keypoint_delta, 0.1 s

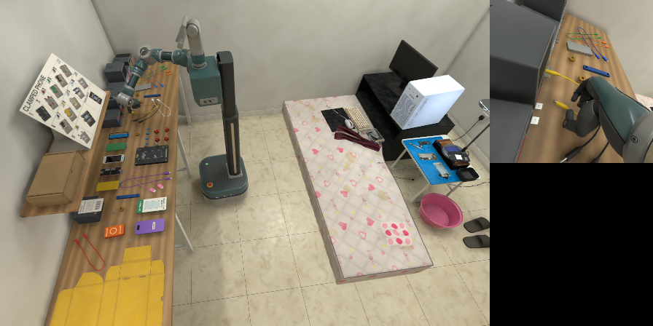R -812 1276 1436, -22 97 3, 15 0 99, 9, tips 17 30 106, 18 64 108, 6 43 74, -10 40 66, -21 39 60. Base. Camera 1305, -1 80 60, 100 1 0

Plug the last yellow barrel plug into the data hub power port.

R495519505498500497501500506t500500500i500500500m500500499r500500500l501500500
